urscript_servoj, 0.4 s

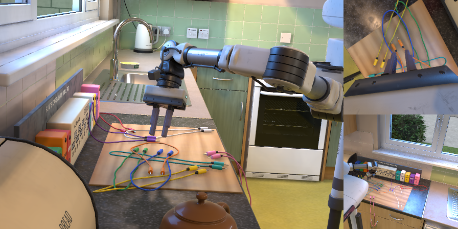R joints -57 109 87 110 93 100 -123, 732 92 108, 15 42 -90, 95 -32 1, 23. Torso joints 631. Base. Camera 757 1408 456, -4 -97 -22, -100 3 7
servoj([-0.9959, 1.9048, 1.5210, 1.9215, 1.6283, 1.7524, -2.1463])
rq_move(202)
set_torso([0.631])
set_base([0.000, 0.000, 0.0000])

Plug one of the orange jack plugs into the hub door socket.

servoj([-0.9058, 1.8724, 1.6355, 1.7899, 1.6294, 1.8039, -2.3855])
